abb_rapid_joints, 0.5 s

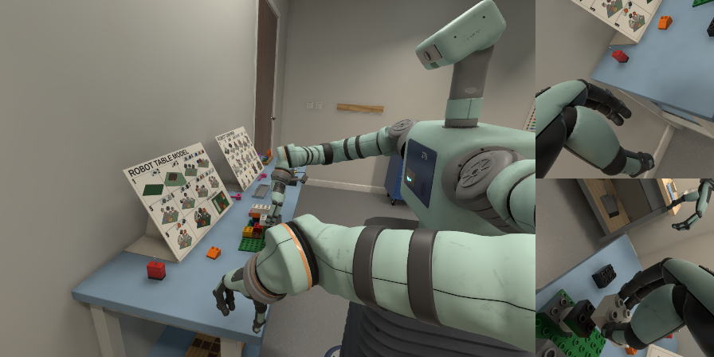R joints 63 40 -54 104 94 -71 -13, 468 -5 112, 26 2 -97, -9 100 0, 26, tips 12 20 104, 17 58 105, 3 58 105. L joints 36 101 -45 117 98 -39 19, 443 373 133, 0 0 -100, -91 42 0, 46, tips 13 -10 104, 17 -68 105, 3 -68 105. Torso joints 256. Base. Camera 354 668 483, 18 -92 -33, -98 -21 5
T_ROB_R: MoveAbsJ [63.2,39.8,-54.5,103.7,94.4,-70.7,-12.6], vmax, fine, tool0;
T_ROB_R: g_MoveTo 25.6;
T_ROB_R: Set_thumb [12.3,19.6,104.3];
T_ROB_R: Set_index [17.4,57.6,105.2];
T_ROB_R: Set_middle [3.2,57.9,105.2];
T_ROB_L: MoveAbsJ [36.2,101.1,-45.3,117.0,97.8,-38.6,18.6], vmax, fine, tool0;
T_ROB_L: g_MoveTo 45.8;
T_ROB_L: Set_thumb [12.7,-9.8,104.4];
T_ROB_L: Set_index [17.3,-67.9,105.2];
T_ROB_L: Set_middle [3.4,-68.3,105.1];
Set_torso [256.2];
Set_base [0.0,0.0,0.0];

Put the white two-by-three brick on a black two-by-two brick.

T_ROB_R: MoveAbsJ [61.0,38.9,-55.2,101.6,94.2,-69.5,-16.2], vmax, fine, tool0;
T_ROB_R: g_MoveTo 11.1;
T_ROB_R: Set_thumb [15.1,47.7,93.7];
T_ROB_R: Set_index [16.9,39.5,99.0];
T_ROB_R: Set_middle [3.7,47.1,101.3];
T_ROB_L: g_MoveTo 45.9;
T_ROB_L: Set_thumb [12.8,-9.9,104.5];
T_ROB_L: Set_index [17.3,-67.6,105.2];
T_ROB_L: Set_middle [3.4,-68.0,105.0];
